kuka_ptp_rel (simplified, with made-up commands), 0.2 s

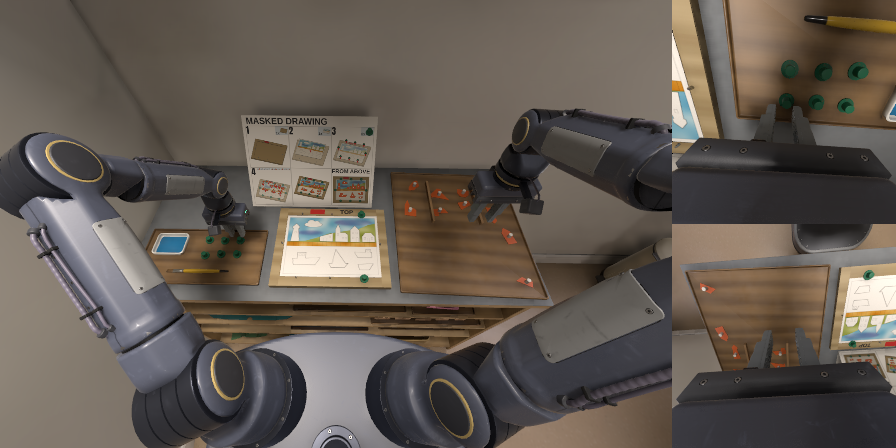R joints -18 11 -32 103 -15 63 -7, 402 -327 272, 0 0 -100, 0 100 0, 30. L joints 21 45 9 94 -40 43 14, 491 307 59, 0 0 -100, 2 100 0, 22. Torso joints 568. Base. Head 0 56. Camera 44 1 769, 56 0 -83, 0 -100 0

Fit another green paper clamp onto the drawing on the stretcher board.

L: PTP_REL {A1 0.40, A2 0.20, A3 0.04, A4 -0.59, A5 0.17, A6 0.20, A7 -0.67}
